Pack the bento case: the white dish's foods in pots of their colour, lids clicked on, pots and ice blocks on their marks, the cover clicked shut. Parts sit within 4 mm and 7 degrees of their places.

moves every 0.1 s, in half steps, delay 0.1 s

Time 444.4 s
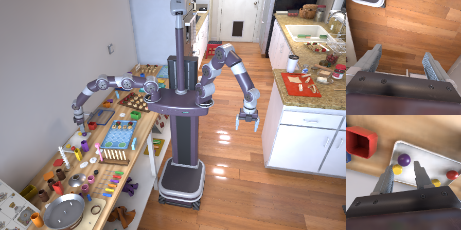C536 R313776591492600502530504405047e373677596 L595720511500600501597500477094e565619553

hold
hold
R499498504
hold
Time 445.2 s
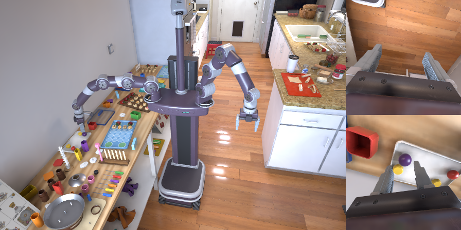C536 R313776592492600502530504405043e373677596 L596721511500600501597500477094e565619553

R499546497
R500530500
R502522501
R502518501
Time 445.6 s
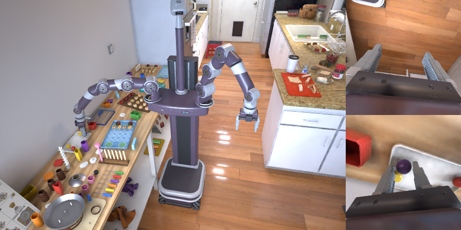C536 R313785591492600501529504404042e372684596 L595720511500600501597500477094e565619553

R503512499
hold
hold
hold
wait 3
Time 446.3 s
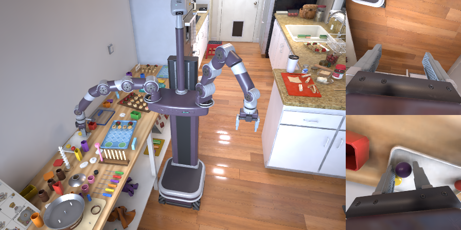C536 R313788591491600501529504404042e372687596 L595721511500600501597500477094e565619553

hold
R502498501500500500497
hold
R503496499500500500497
hold
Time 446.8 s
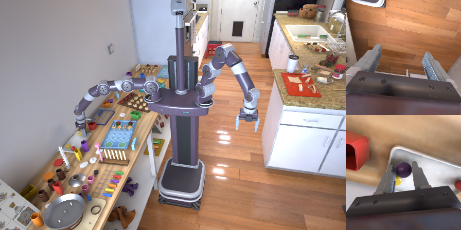C536 R313788591491600501529504404036e372687596 L595721511500600501597500477094e565619553

R502498501500500500497
hold
hold
hold
R502480501500500500497
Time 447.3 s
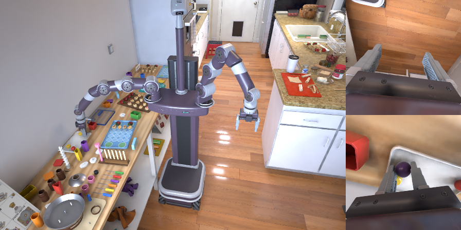C536 R313788591492600501529504404034e372687596 L596721511500600501597500477094e565619553

R502448501500500500496
R502430518501500503508
R505434549502500504500
R505444574502500504500
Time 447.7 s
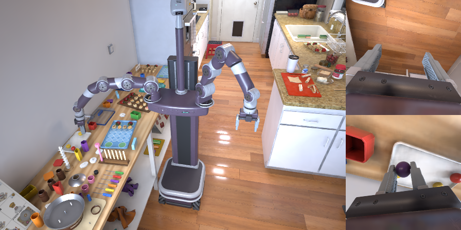C536 R313781591491600501529504404032e373679597 L595720511500600501597500477094e565619553

R506452587502500504500
R506464591502498504500
R504474593502498504500
R504484593502500504500
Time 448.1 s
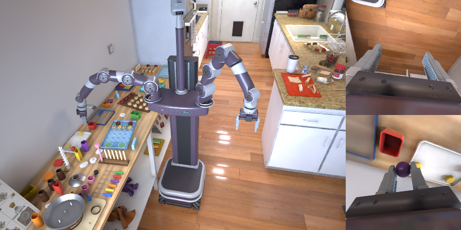C536 R313769610487599502529506405033e375668606 L596720511500600501597500477094e565619553

R506492594502500504500
R505496595502500504500
R505496595502500504500
R505498574
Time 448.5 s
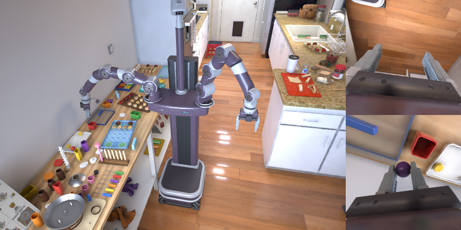C536 R314767630484599503530508405033e377667618 L596720511500600501597500477094e565619553

R502498536
hold
R501496498502500501500
hold
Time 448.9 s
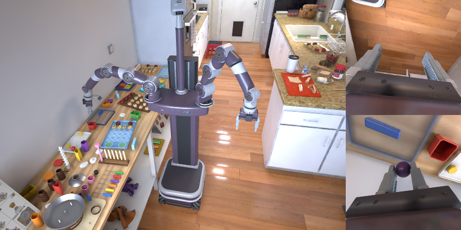C536 R314767640483599504529508405033e378669623 L596720511500600500597500477094e565619553

hold
R501498498 B499500500
B495500500
B489500500
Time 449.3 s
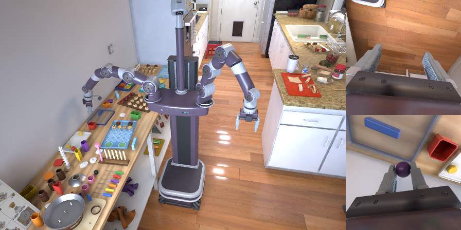C536 R314767640483598504529509405033e378668623 L596720511500600501597500477094e565619553

B484500500
B478500500
B472500500
B467500500
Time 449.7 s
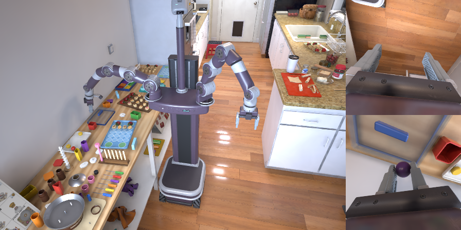C536 R315767645483598504529509405033e379668630 L597721517500600501597500477094e566619560

B463500500
B458500500
B453500500
B449500500
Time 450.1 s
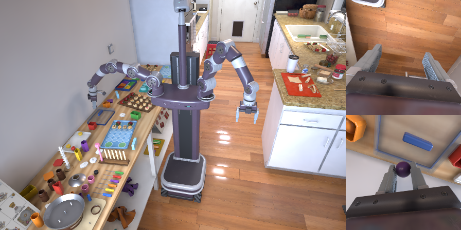C536 R319767661483598504529509405033e383668645 L600721532500600501597500477094e570619575

B444499500
B441499500
B438500500
B435500500
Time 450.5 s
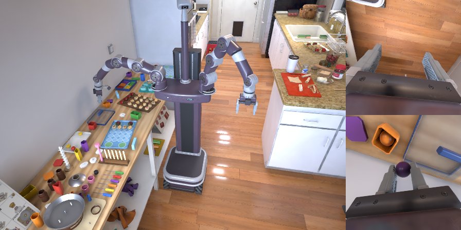C536 R323767681483598504529509405033e388668668 L605721552500600501597500477094e575619598

B432500500
B429500500
B428500500
B426500500
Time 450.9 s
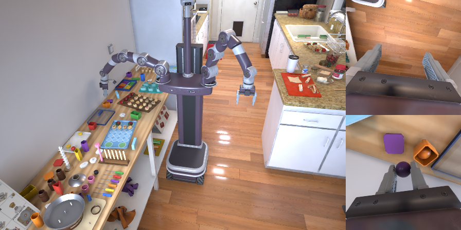C536 R331767712483598504529509405033e394668696 L612721583500600501597500477094e582619626

B426500500
B425499500
B424499500
B426500500
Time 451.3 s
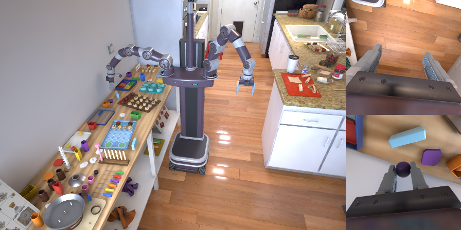C536 R338767743483598504529509405033e401668728 L619721615500600501597500477094e589619657

B426500500
B427500500
B428500499
B430500499
